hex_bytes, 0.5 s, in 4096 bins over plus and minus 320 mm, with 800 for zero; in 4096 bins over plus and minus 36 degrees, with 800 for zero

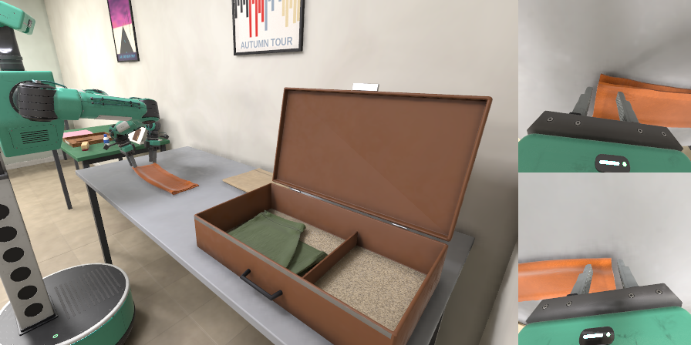R -732 509 1527, 20 98 7, -65 8 75, 47. L -645 506 1601, -7 98 -19, 66 -10 -75, 46. Base. Camera 1345, 0 35 94, 100 1 0

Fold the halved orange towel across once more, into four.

7ED7ED88780080080091A80480588480080080094B800800800
